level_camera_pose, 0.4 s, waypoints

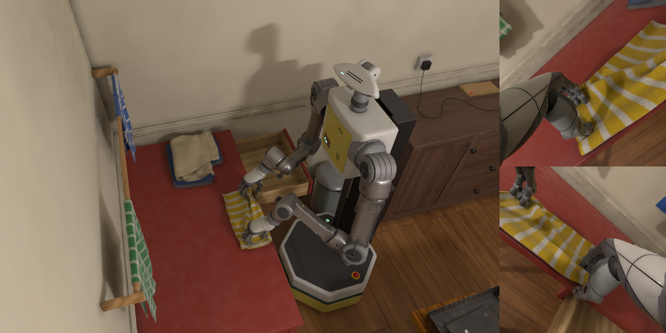R 15 1511 1204, -4 100 -2, -92 -5 -38, 39, tips 14 25 134, 24 81 134, 6 80 135, -11 77 131. L 36 1510 961, -3 100 -1, 98 3 17, 43, tips 14 -21 133, 25 -76 135, 6 -84 134, -11 -77 131. Base. Camera 2328, 0 74 68, 100 0 0
R504878551496600498408495462039t500500500i500500500m500500500r500500500 L509878490497600499598503517043t500500500i500500500m500500500r500500500 B500500500

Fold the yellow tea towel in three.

R504878551495600497408494462037t500499500i500497501m500498500 L509879490496600499598504517000t503466491i498516495m500513498r500505500 B499500500
